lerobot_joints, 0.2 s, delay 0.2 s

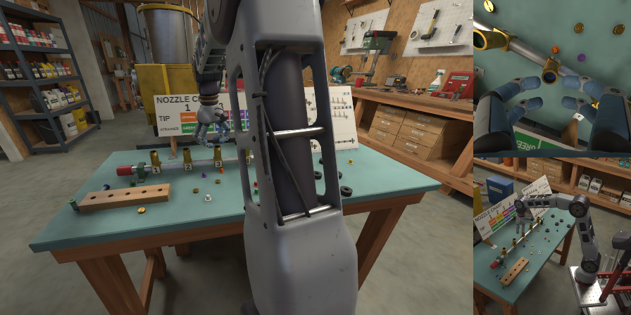R joints 28 18 91 -2 67 -113, 800 -271 98, 3 -6 -100, 9 99 -6, 29, tips 18 -23 130, 18 22 131, -18 22 131, -18 -23 131. Torso joints 225. Base. Head -47 27. Camera 312 123 366, 61 -65 -46, -73 -68 0
{"j1.pos": 28.5, "j2.pos": 18.0, "j3.pos": 91.4, "j4.pos": -2.4, "j5.pos": 67.4, "j6.pos": -112.5, "grip.pos": 23, "thumb_x.pos": 18.4, "thumb_y.pos": -22.9, "thumb_z.pos": 130.4, "index_x.pos": 18.4, "index_y.pos": 22.1, "index_z.pos": 131.0, "middle_x.pos": -18.4, "middle_y.pos": 22.1, "middle_z.pos": 130.7, "ring_x.pos": -18.4, "ring_y.pos": -22.7, "ring_z.pos": 130.8, "t1.pos": 224.6, "forward.pos": 0.0, "left.pos": 0.0, "turn_left.pos": 0.0, "pan.pos": -46.8, "tilt.pos": 27.5}

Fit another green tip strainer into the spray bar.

{"j1.pos": 24.0, "j2.pos": 16.5, "j3.pos": 92.2, "j4.pos": -2.1, "j5.pos": 68.1, "j6.pos": -108.1, "grip.pos": 23, "thumb_x.pos": 18.4, "thumb_y.pos": -22.9, "thumb_z.pos": 130.4, "index_x.pos": 18.4, "index_y.pos": 22.0, "index_z.pos": 130.9, "middle_x.pos": -18.4, "middle_y.pos": 21.9, "middle_z.pos": 131.0, "ring_x.pos": -18.4, "ring_y.pos": -22.8, "ring_z.pos": 130.7, "t1.pos": 224.6, "forward.pos": -0.1, "left.pos": -0.1, "turn_left.pos": 0.0, "pan.pos": -46.8, "tilt.pos": 27.5}
